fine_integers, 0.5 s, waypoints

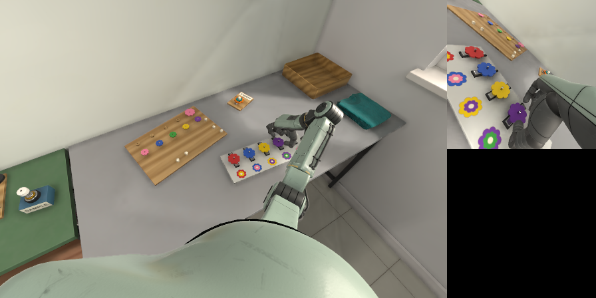R 711 28 35, 0 0 -100, 34 94 0, 30, tips 22 22 129, 22 90 131, 8 53 89, -14 48 79. Base. Head 24 54. Camera 97 30 741, 54 24 -81, 41 -91 0
71129,2789,3475,5403,30944,-40,2970,2166,2243,12896,2173,8981,13081,804,5264,8877,-1353,4842,7944,0,0,0,4200,9438

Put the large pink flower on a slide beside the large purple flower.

70916,8170,6475,5436,30976,15,3237,2068,2049,13186,2076,9169,13366,804,5264,8985,-1336,4852,7985,35,-1,-9,4194,9437
